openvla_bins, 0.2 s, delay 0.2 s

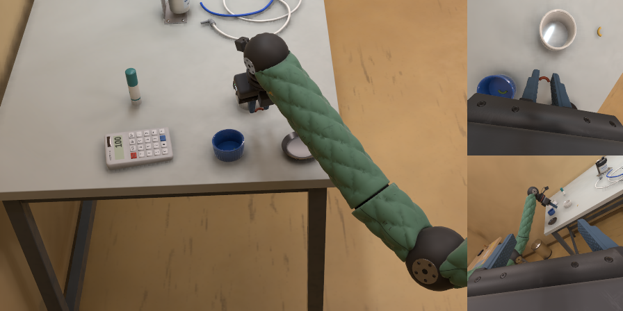R 652 -315 1578, -98 19 4, -4 -36 93, 110. L 54 -110 1701, -4 40 91, 96 -24 15, 21. Camera 1204, -6 -70 -71

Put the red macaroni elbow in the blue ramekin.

128 128 128 128 128 128 255 109 144 116 128 128 128 46
